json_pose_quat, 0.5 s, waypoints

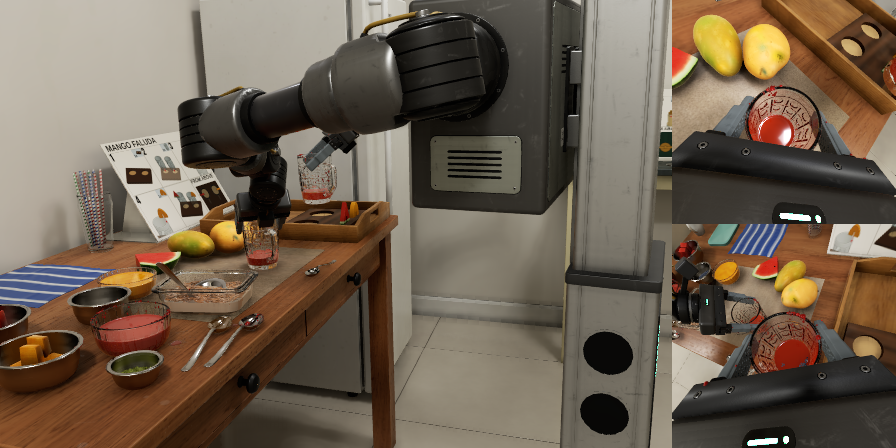R 588 -330 977, 61 47 -65, 61 -79 0, 80. L 639 -178 852, 54 -54 -64, -71 -70 0, 81. Base. Camera -174 960 1178, 46 -86 -23, -88 -47 -4
{"right": {"position": [0.588, -0.330, 0.977], "rotation": [0.135, -0.858, -0.294, -0.399], "gripper": 0.080}, "left": {"position": [0.639, -0.178, 0.852], "rotation": [0.162, 0.837, -0.349, 0.390], "gripper": 0.081}, "base": [0.000, 0.000, 0.000]}

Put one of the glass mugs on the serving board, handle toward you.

{"right": {"position": [0.587, -0.329, 0.978], "gripper": 0.071}, "left": {"position": [0.633, -0.165, 0.899], "rotation": [0.160, 0.838, -0.344, 0.391], "gripper": 0.071}}
